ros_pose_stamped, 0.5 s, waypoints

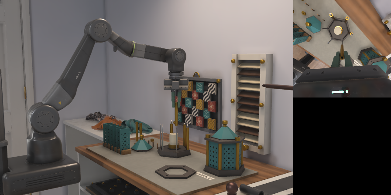R 636 -153 1082, 0 0 -100, 75 -66 0, 13. Base. Camera -364 -1486 1325, 53 84 -12, 85 -53 -1
pose: {position: {x: 0.6364, y: -0.1532, z: 1.0824}, orientation: {x: 0.911, y: 0.413, z: 0.001, w: 0.000}}
gripper: {position: 0.0132}
base: {forward: 0.0000, left: 0.0000, turn_left: 0.000}

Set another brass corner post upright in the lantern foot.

pose: {position: {x: 0.6374, y: -0.1525, z: 1.0076}, orientation: {x: 0.911, y: 0.413, z: 0.001, w: 0.001}}
gripper: {position: 0.0072}
base: {forward: -0.0001, left: 0.0000, turn_left: 0.000}
